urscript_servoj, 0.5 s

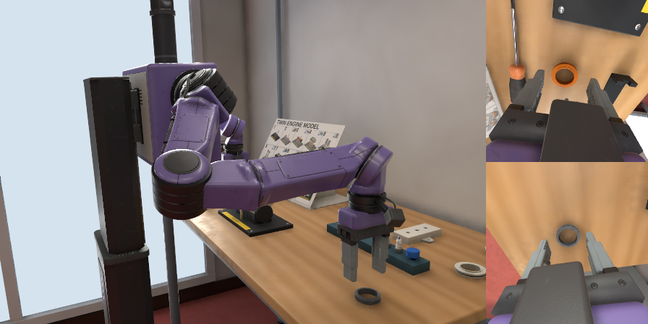R joints 127 135 50 121 -80 -114 -57, 262 -525 59, 0 0 -100, 100 -2 0, 60. L joints 94 60 60 138 -85 -84 13, 318 181 59, 0 0 -100, -100 2 0, 72. Torso joints 794. Base. Camera -248 -1070 416, 42 89 -19, 90 -44 -4
servoj([2.2107, 2.3498, 0.8722, 2.1139, -1.3882, -1.9897, -0.9911]) # right
rq_move(93) # right
servoj([1.6435, 1.0496, 1.0392, 2.4030, -1.4849, -1.4622, 0.2338]) # left
rq_move(59) # left
set_torso([0.794])
set_base([0.000, 0.000, 0.0000])

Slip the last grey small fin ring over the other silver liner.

servoj([2.2164, 2.3441, 0.8147, 2.0544, -1.4643, -1.8939, -1.0649]) # right
rq_move(77) # right
servoj([1.6429, 1.0481, 1.0391, 2.4021, -1.4854, -1.4619, 0.2343]) # left
set_base([0.000, 0.000, 0.0001])
